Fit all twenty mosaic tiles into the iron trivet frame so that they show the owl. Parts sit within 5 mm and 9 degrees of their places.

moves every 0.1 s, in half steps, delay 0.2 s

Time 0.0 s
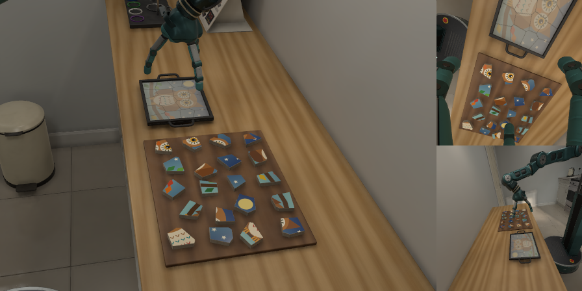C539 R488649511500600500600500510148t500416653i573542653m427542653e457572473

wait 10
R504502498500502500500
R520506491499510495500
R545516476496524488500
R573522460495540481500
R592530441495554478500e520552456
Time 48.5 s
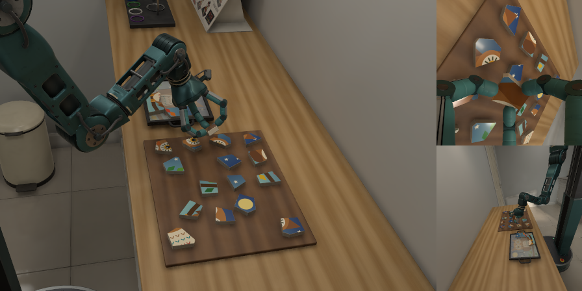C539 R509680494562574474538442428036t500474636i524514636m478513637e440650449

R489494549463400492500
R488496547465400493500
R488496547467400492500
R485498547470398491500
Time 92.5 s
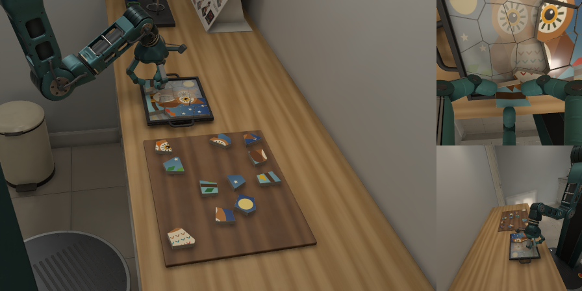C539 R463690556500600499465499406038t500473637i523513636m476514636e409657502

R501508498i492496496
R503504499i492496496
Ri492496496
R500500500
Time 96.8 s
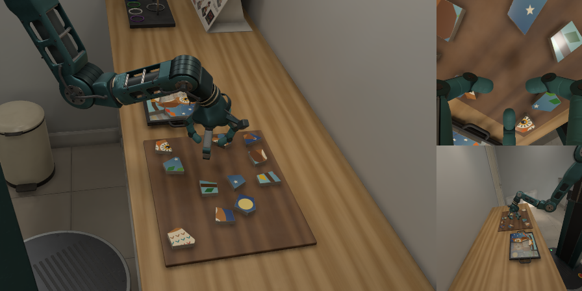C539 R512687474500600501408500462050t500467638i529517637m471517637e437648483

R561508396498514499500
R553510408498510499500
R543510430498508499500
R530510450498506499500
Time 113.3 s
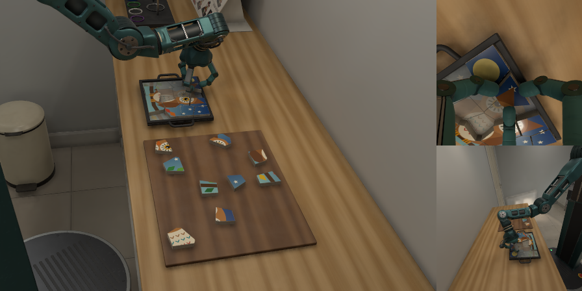C539 R495695564496600499567502426032t500475636i520512636m479512636e452634522

Rt500499500i501500500m499500500
Rt500498500i501501500m499501500
Rt500497500i502501500m498501500
Rt500496500i505503500m496502500
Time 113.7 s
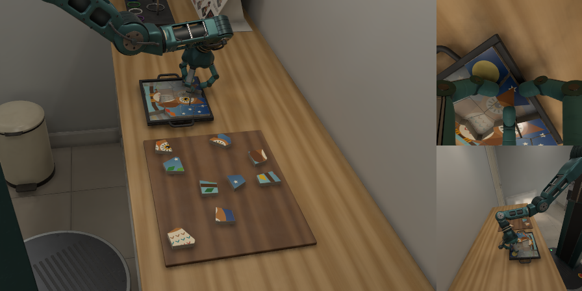C539 R496696565492600499567504426032t500475636i520512636m479512636e453632522

hold
hold
hold
R500500500
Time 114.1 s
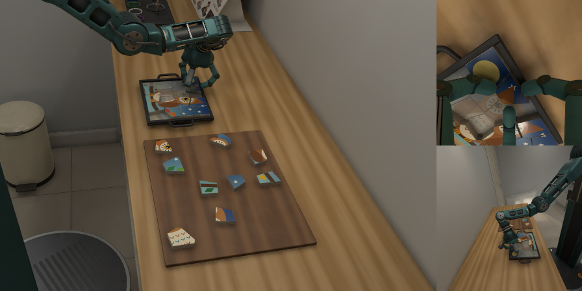C539 R496696565493600499567504426041t500471636i525514636m475514636e453632522

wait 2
R500488500
R501478498500502500500
R504472486500514500500
R510470468498528499500t500498500i502501500m498501500
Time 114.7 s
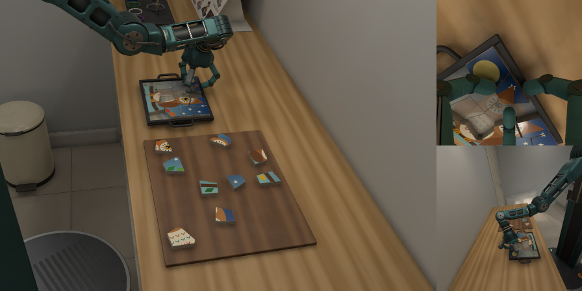C539 R496694565493600499567504426042t500471636i526515636m475515636e453633522

R519474441497552498500t500497500m497502500
R528480419495574497500i502501500
R531486402495588497500
R534488397495594497500
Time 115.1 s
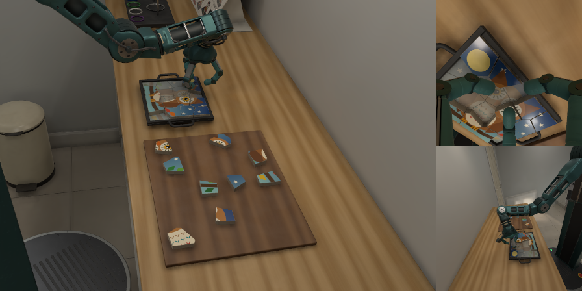C539 R499689556494600500543502410046t500469636i527516636m473516636e449639514

R534494394495598497500
R534498397495598497500
R534502397496596495500
R534506397496596495500
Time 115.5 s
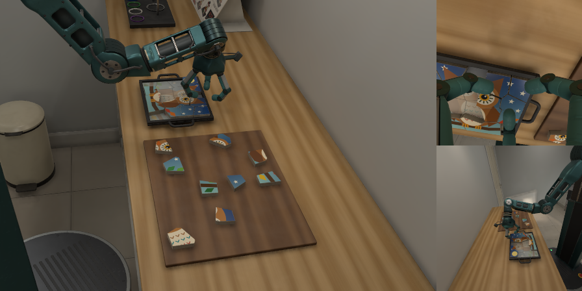C539 R506687537495600500485499401048t500468636i528516636m472516636e443645505

R533510399496594495500
R532514405498588496500
R525516420498574496500
R521516435498558499500
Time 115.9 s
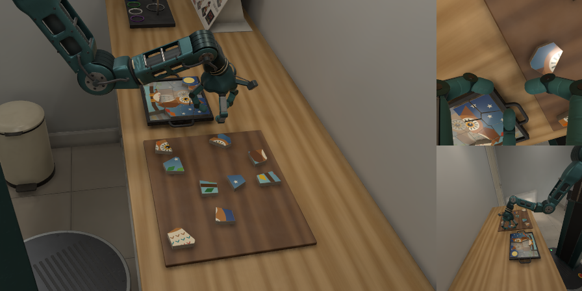C539 R514688513499600501419499441048t500468636i528516636m472516636e437648497

R513518463498534499500
R507518485498514499500
R501516498
R500510500
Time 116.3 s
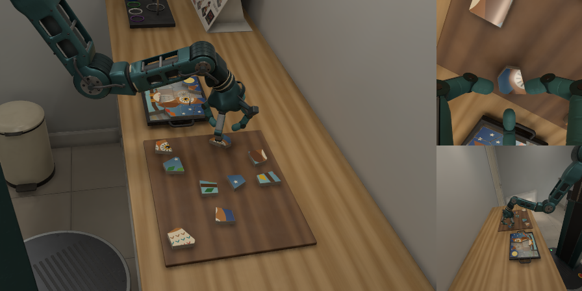C539 R518691502500600501404500473048t500468636i528516636m472516636e437649495

hold
hold
hold
R499510502
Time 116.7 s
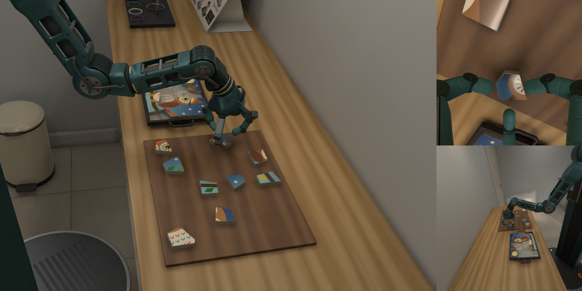C539 R518693501500600500403500474048t500468636i528516636m472516636e437649495

R497520501500502500500t500501500i499499500m502499500
R497522501t500502500i497498499m503498499
R500518500i498499500m502499500
R500512500t500504500i496498500m504498500
R500506500i496498501m504498501
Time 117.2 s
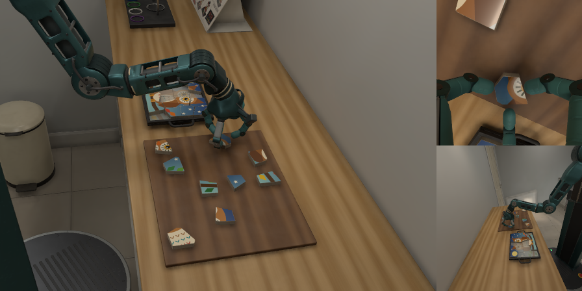C539 R518697501500600500403500475045t500469636i526515636m473515636e436649496

Rt500505500i496498500
R500502500t500501500i498499499m502499499
Rt500503499i496498497m504498497
hold
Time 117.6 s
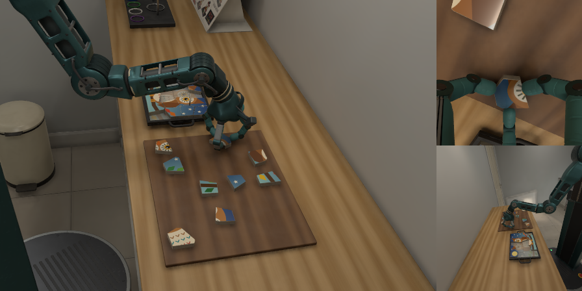C539 R518698501500600500403500475040t500472637i524514637m475514637e436649495

R500500500
R499490502
R498478503500498500500
R494462513500494500500
R485454528500488500500t500503498i495497498m505497498
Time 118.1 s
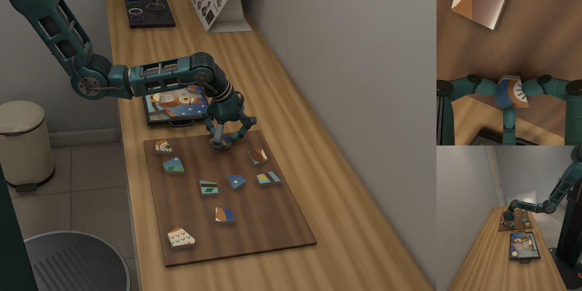C539 R518697501500600500403500475039t500472636i524514636m476514636e436649496

R469462558500476500500t500504498i494497497
R455476585500464500500t500505497m506497497
R446484605500454500500i493496496m507496496
R442488610499452502500t500506497i492495496
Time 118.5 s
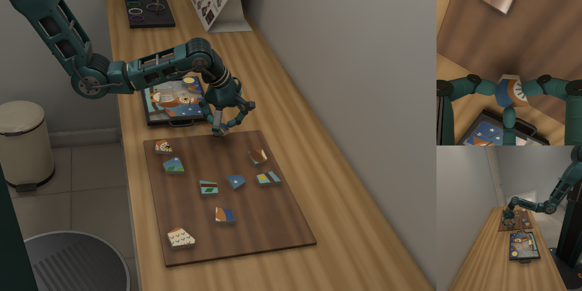C539 R513689510500600500407500462039t500472636i524514636m476514636e433650499

R442492610499450502500m508495496
R441496612502448501500t500507496i491495495m509495495
R442502610502448501500i490494494m510495495
R442504610502448501500t500508496i489494494
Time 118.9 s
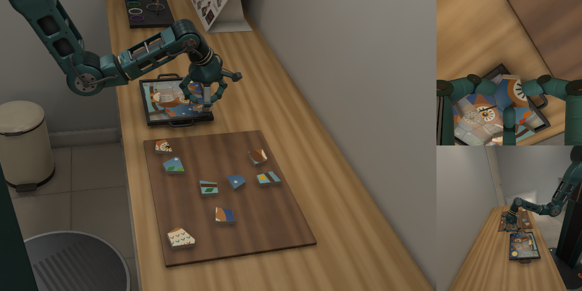C539 R502687530500600499424500435039t500472636i524514636m476514636e429652503

R448508602502452501500
R455510590502458501500
R466512568502470501500
R476512547502478501500
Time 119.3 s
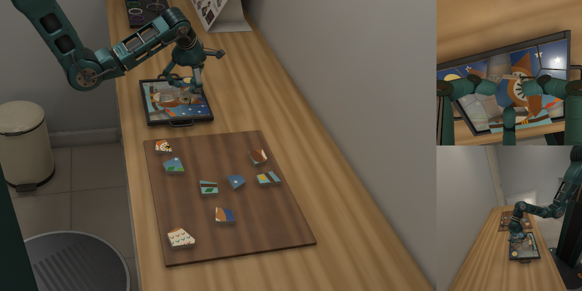C539 R489688555500600499456500410039t500472636i524514636m476514636e426652510

R488514523
R496514507
R498510499
R500504500
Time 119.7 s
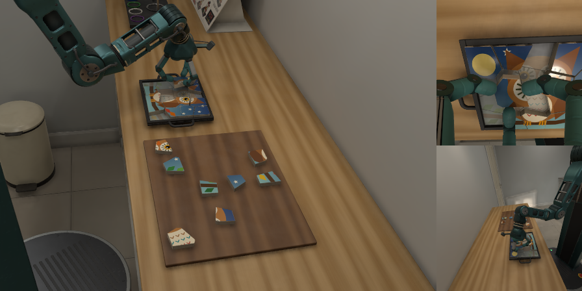C539 R484691564500600500469500405039t500472636i524514636m476514636e426651512

hold
hold
hold
R501502498500504500500
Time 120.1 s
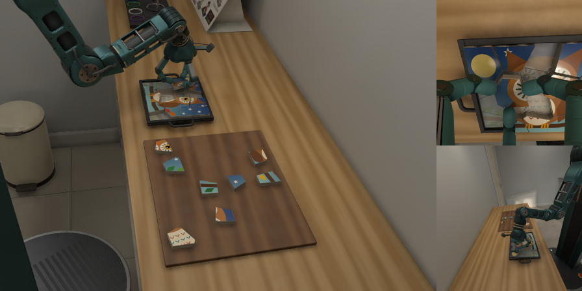C539 R484692564500600500468500405039t500472636i524514636m476514636e425651512

R501502498500506500500
R498506499
R499510502
R500514500501500498500
R502514501504502498500
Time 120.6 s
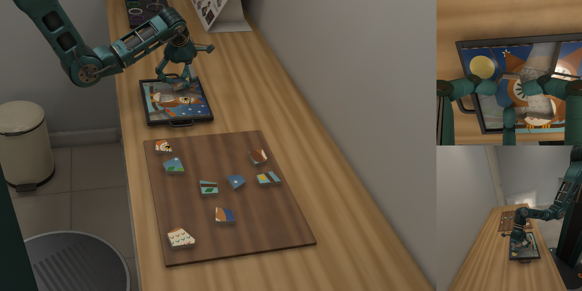C539 R484693564500600500466500406039t500472636i524514636m476514636e425652512

R503510499
R503508499503500499500t500506496i492495495m508496496
Rt500502499i497498499m503498499
Rt500499500i501500500m499500500
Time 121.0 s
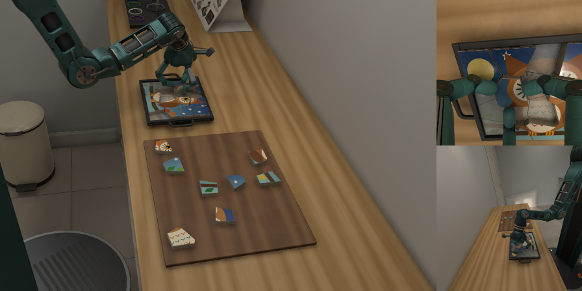C539 R485695564501600502465502406039t500472636i524514636m476514636e424652511

R500500500t500498500i501501500m499501500
Rt500497500i502501500m498501500
Rt500496501i504502501m496502501
hold
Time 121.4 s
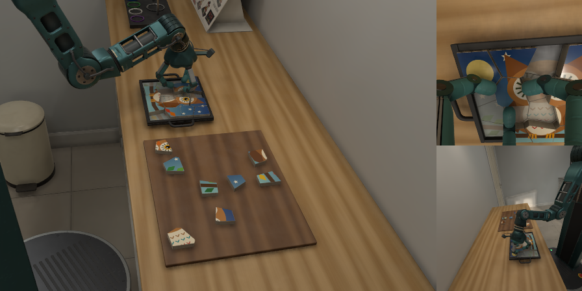C539 R485696564501600502465503406040t500471636i524514636m475514636e424652511

hold
Ri501501500
Rt500499500
hold
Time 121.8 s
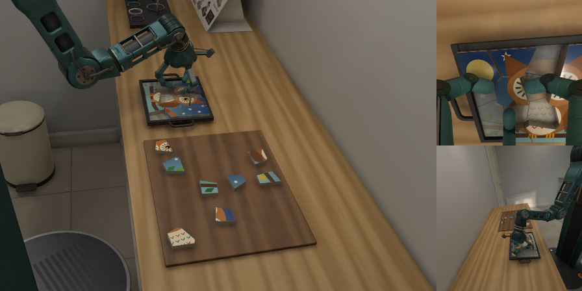C539 R485696564501600502465503406048t500467636i528516637m472516637e424652511

Rt500498500
hold
R500498500
R500490500
R502480497t500500501
R504472481500498500500t500501500
R508470460
R515476429500496500500
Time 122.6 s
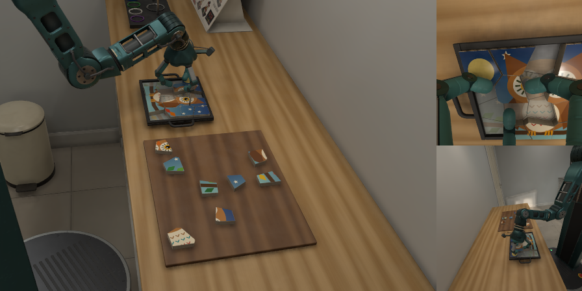C539 R485693563501600502466503406049t500466637i528516637m472516637e424652511

R520484405499496502500
R524488388499496502500
R526490380499496502500
R527492378497496501500
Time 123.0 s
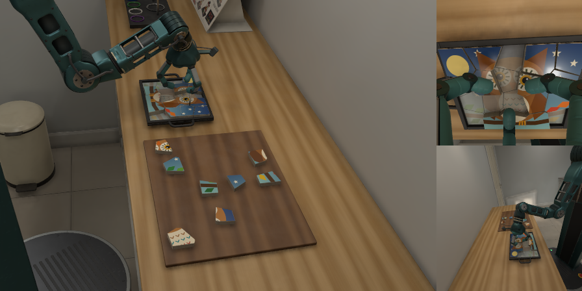C539 R488689550501600502468503405048t500467637i528516637m472516637e425653506

R527494378
R527496378498498499500
R528498377
R528500377497498501500
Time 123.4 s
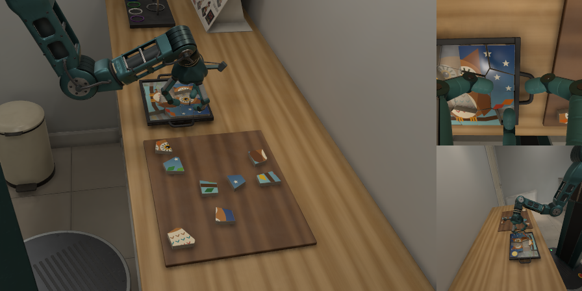C539 R495687521501600502470502405048t500467637i528516637m472516637e428652496

R525502377
R525502377497496501500
R527504378497494501500
R527506378497494501500
